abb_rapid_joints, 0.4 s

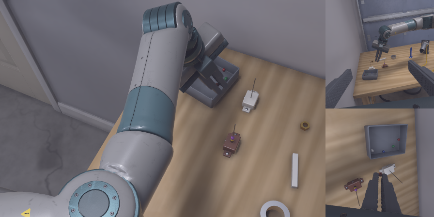R joints 89 28 -92 81 -113 76 -44, 804 -183 120, 42 -6 -91, 90 19 40, 7. L joints 31 35 20 131 -83 86 -8, 518 240 357, 49 -85 -21, -87 -50 2, 128. Torso joints 744. Camera 489 -593 864, 21 48 -85, 88 -48 -6
T_ROB_R: MoveAbsJ [89.0,28.5,-91.7,81.3,-113.2,76.1,-44.1], vmax, fine, tool0;
T_ROB_R: g_MoveTo 7.1;
T_ROB_L: MoveAbsJ [30.7,34.7,19.8,130.7,-83.4,86.2,-7.9], vmax, fine, tool0;
T_ROB_L: g_MoveTo 128.0;
Set_torso [743.8];

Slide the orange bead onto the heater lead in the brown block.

T_ROB_R: MoveAbsJ [84.3,38.6,-84.3,85.5,-107.3,66.9,-38.3], vmax, fine, tool0;
T_ROB_R: g_MoveTo 6.6;
T_ROB_L: MoveAbsJ [30.7,34.7,19.7,130.7,-83.4,86.2,-7.9], vmax, fine, tool0;
